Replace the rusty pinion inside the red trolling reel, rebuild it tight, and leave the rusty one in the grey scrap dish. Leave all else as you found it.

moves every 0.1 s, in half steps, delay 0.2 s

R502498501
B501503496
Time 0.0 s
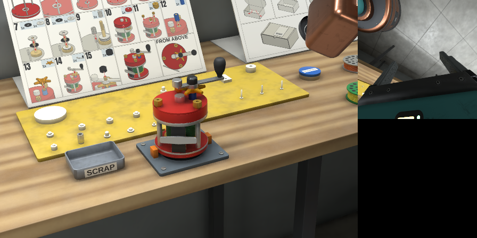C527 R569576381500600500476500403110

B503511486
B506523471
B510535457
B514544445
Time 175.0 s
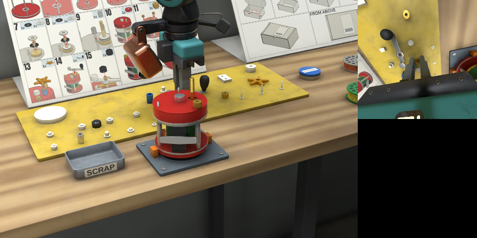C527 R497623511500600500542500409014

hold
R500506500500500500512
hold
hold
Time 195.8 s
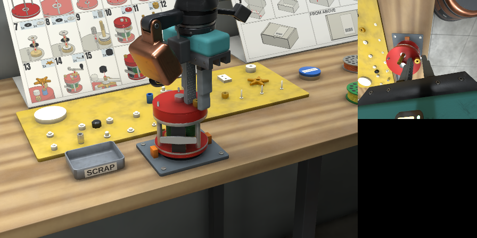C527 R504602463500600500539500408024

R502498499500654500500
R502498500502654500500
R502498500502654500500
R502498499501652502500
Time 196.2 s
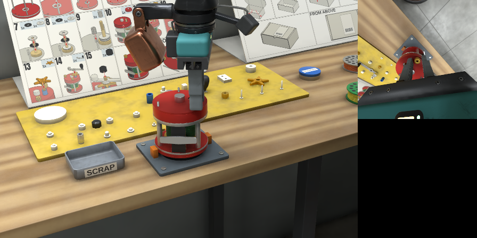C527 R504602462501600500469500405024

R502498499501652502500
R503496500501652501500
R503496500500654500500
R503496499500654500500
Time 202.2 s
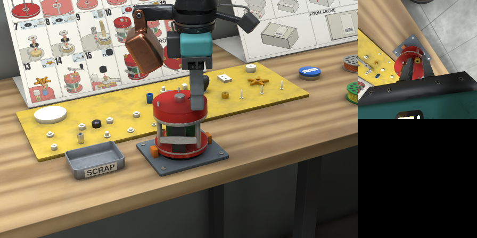C527 R504602463500600499471500404024

R502498499502654499500
R502498499500652500500
R503498500501652501500
R503496499502652501500
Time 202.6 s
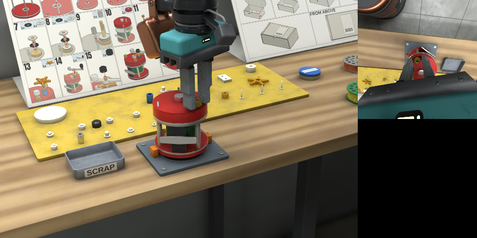C527 R504602462500600500415500447024

R504496500500654500500
R502496498500654500500
R502498500500654500500
R502498499500654500500
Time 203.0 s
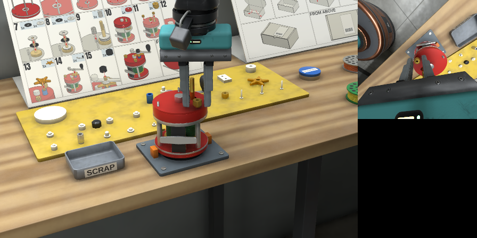C527 R504602462500600500403500525024

R503498501500654500500
R503498500500652500500
R503498500500624500500
R503498499500580500485
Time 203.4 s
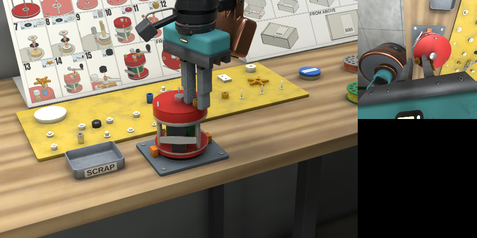C527 R504602462500600500461500592024

R502498501500510500500
R502496500500442500500
R502496500500388500500
R502496501500360500500
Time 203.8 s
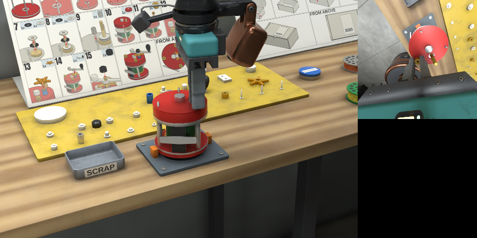C527 R504602462500600500467500594014

R502496501500350500504
R503496500500346500500
R503496500500346500500
R503496501500344500500
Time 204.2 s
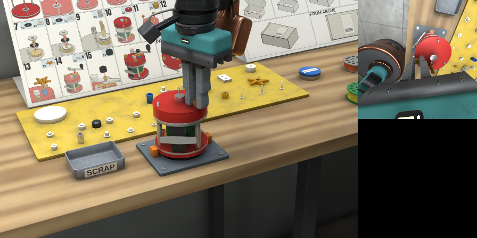C527 R504602462500600500414500552014

R503496501500344500500
R502496500500344500500
R502496500500344500500
R502496501499344502500
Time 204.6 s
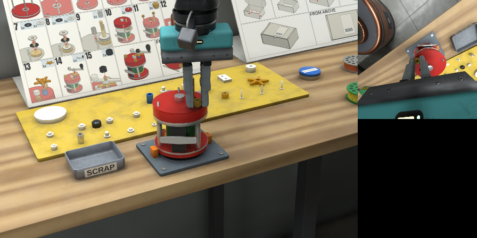C527 R504602462500600500404501472014

R502496501499344502500
R500496500499344502500
R500496500498344501500
R500496500498344501500
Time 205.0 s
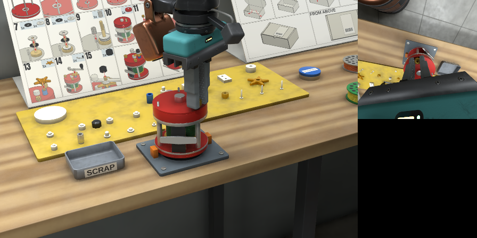C527 R504602462500600500465500406014

R500496500498344500500
R500496500500346500500
R500496500500346500500
R500496500500344500500
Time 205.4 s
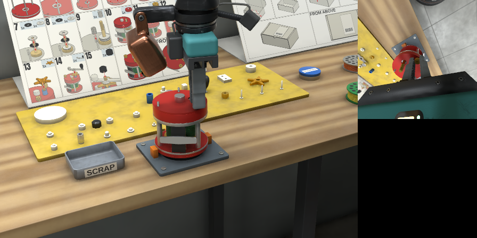C527 R504602463500600500536500407014

R500496500500344500500
R501496499499344501500
R502496499498344501500
R502494499498344501500
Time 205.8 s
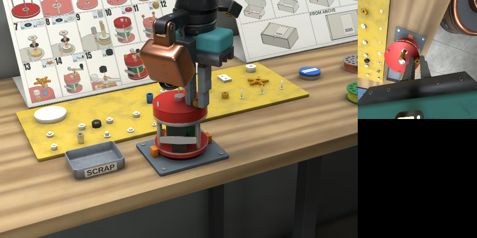C527 R504602463500600501593500464014

R502490498500344500500
R502490500500346500500
R502490499500374500500
R503494499500418500500
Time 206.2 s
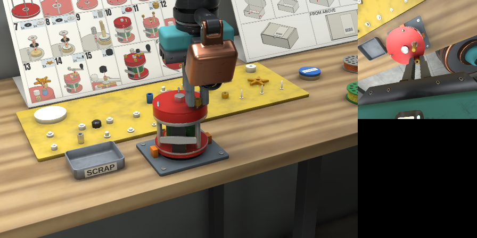C527 R504601463500600500590500544014

hold
hold
hold
hold
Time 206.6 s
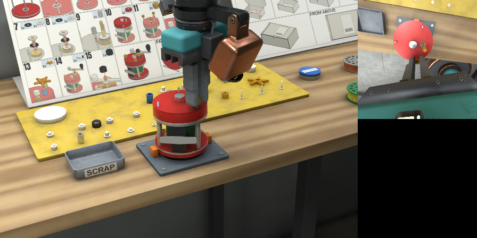C527 R504601462500600500569500573014

R503494500
R503480500
R500462503500504500500
R492444515500522500500
R482438536500546500500
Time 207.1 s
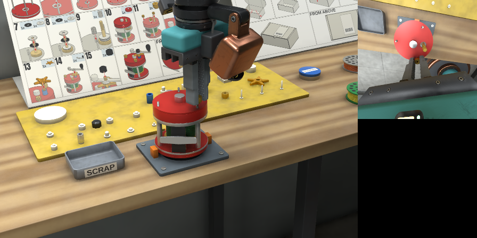C527 R504598463500600500569500572014

R464450569500580500500
R448466601500608500500
R436484624500628500500
R430498637500638500500
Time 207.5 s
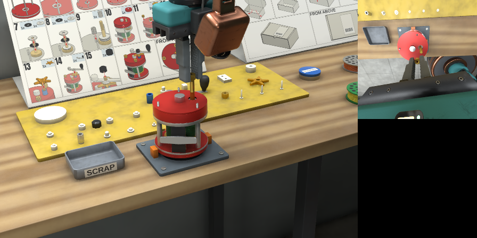C527 R498591473500600500593500538014

R430516638502640501500
R433538631502642500500
R440572615502642500500
R451600596502640499500
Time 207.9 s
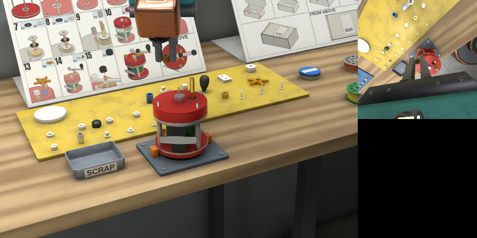C527 R488593491500600500597499474014

R468616567503628501500
R481618542501608502500
R492602520501572501500
R497580508
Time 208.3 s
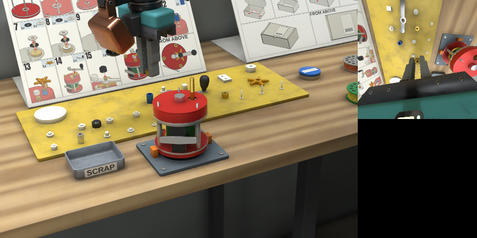C527 R481609504501600500557499418014

R501548503
hold
R503508499
hold
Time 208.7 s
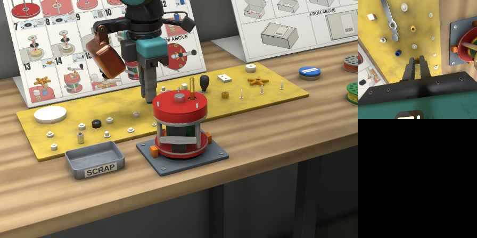C527 R481619505501600500542500409014

hold
hold
R502508501
R502518501
R502526501
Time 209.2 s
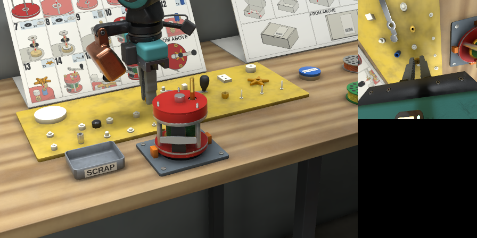C527 R481620505501600500542500409014

R503528499
R503526499
R503520499
R502512501
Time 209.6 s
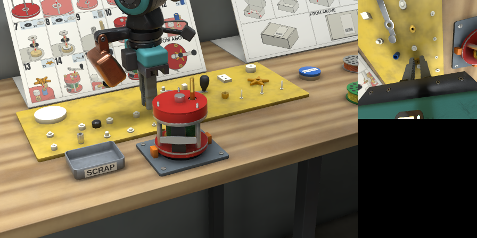C527 R481624505501600500542500409014

R502504501501500503512
hold
hold
R503498499500500500500
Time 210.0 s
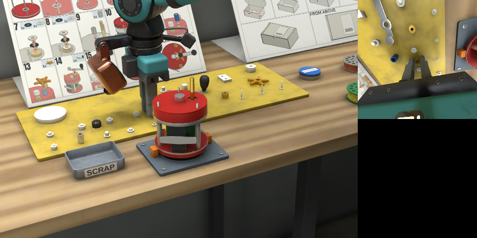C527 R481626505500600500542500409026

hold
hold
hold
R503474499
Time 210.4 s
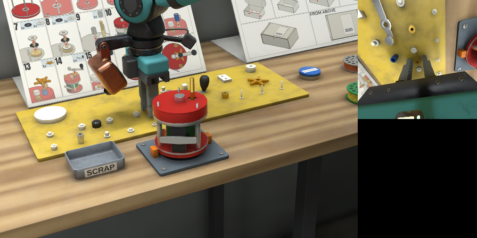C527 R481626505500600500542500409026

R503450499
R503420499
R504400495500502500503
R509378486
R516364470
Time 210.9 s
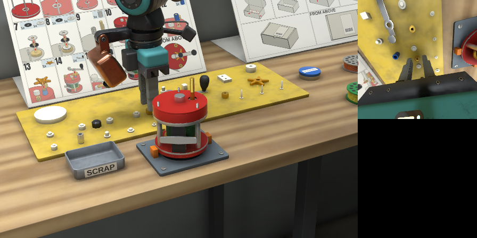C527 R481617505500600500542500409029

R529362441500500500500
R543378412
R554414382
R563448364
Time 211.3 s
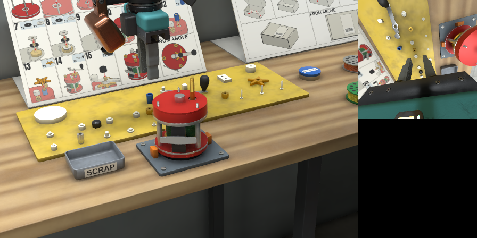C527 R483600500500600500542500409029

R563476362
R561494372
R546514405
R531530437
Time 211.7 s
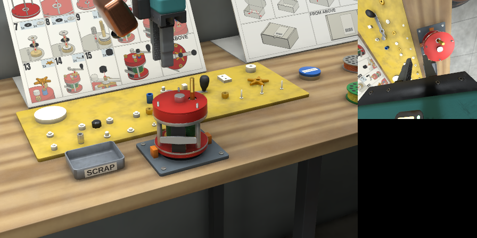C527 R493591477500600501542501409029

R516528470
R508518488
hold
hold
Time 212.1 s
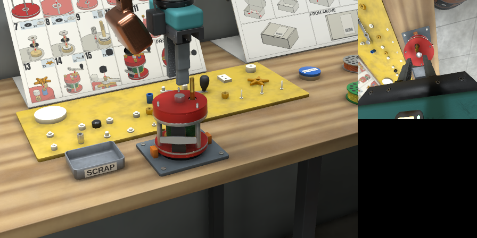C527 R496595470500600500542500409029

hold
R503496499
hold
hold
R503496499
R503496499
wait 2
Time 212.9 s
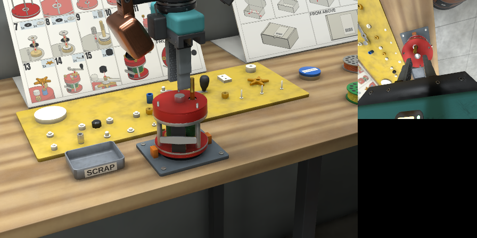C527 R497595469500600500542500409029

R503516499
R503534499
R503544499
R503540499
R504524500
